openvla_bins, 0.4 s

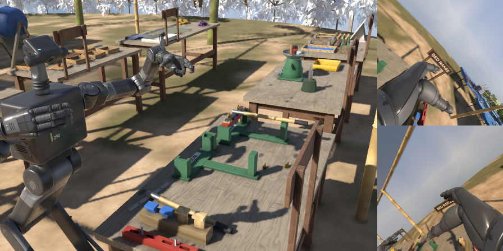R -366 -46 1004, 68 -30 67, 70 -1 -72, 96, tips 15 -12 123, 21 106 124, 4 106 125, -13 107 122, -28 104 102. L -48 -234 1460, -5 47 -88, -99 -12 0, 96, tips 15 12 123, 23 -106 124, 6 -106 125, -11 -40 75, -21 -37 75. Base. Camera 945, -2 -91 -41

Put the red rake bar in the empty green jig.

128 128 128 128 128 128 255 128 128 128 128 128 128 128 128 128 128 128 128 128 128 128 127 131 126 130 133 126 247 128 123 129 129 135 129 128 133 128 128 128 125 127 127 125 128 128 128
